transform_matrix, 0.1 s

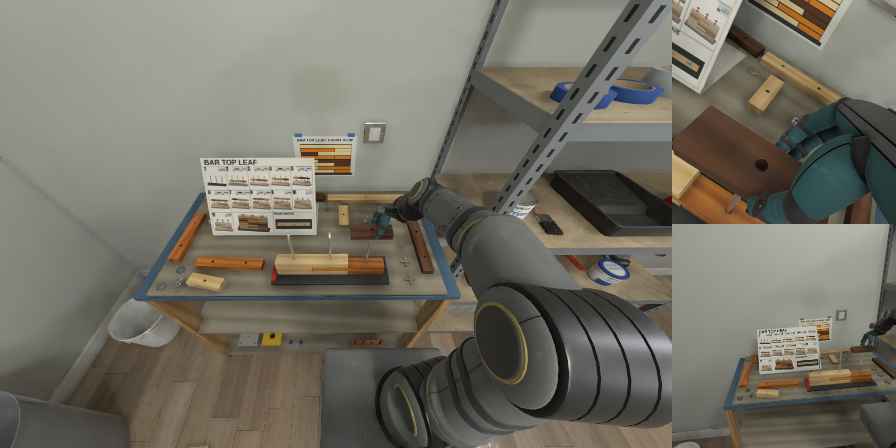R 444 44 235, -13 32 -94, 99 0 -14, 36, tips 13 14 105, 18 62 106, 4 63 105. Base. Head 0 47. Camera 19 159 712, 68 0 -73, 0 -100 0
matrix: 0.044 0.990 -0.131 0.444 0.948 0.000 0.318 0.044 0.315 -0.138 -0.939 0.235; gripper: 0.036; thumb: 0.013 0.014 0.105; index: 0.018 0.062 0.106; middle: 0.004 0.063 0.105
base: 0.000 0.000 0.000
head: 0.000 0.819

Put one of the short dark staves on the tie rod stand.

matrix: 0.044 0.990 -0.131 0.443 0.948 0.000 0.318 0.045 0.315 -0.138 -0.939 0.231; gripper: 0.020; thumb: 0.014 0.032 0.102; index: 0.017 0.052 0.104; middle: 0.004 0.057 0.104
